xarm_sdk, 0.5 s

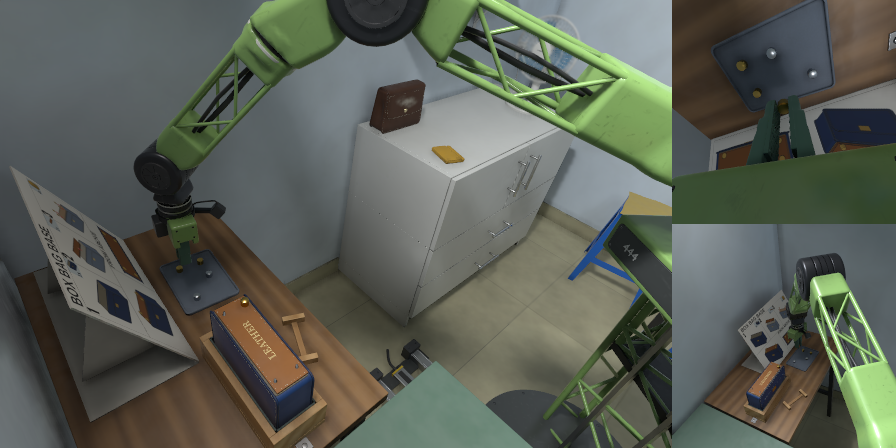R 1019 -230 78, 1 0 -100, -45 89 0, 13. Base. Camera 810 445 730, -13 -77 -62, -99 8 9
arm.set_servo_cartesian([1019.4, -230.4, 78.0, -179.8, 0.4, -153.1])
arm.set_gripper_position(108)
base.move(0.0, 0.0, 0.0)

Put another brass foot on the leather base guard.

arm.set_servo_cartesian([1001.7, -201.5, 151.6, -179.9, 0.0, -131.3])
arm.set_gripper_position(1)
base.move(0.0, 0.1, 0.0)
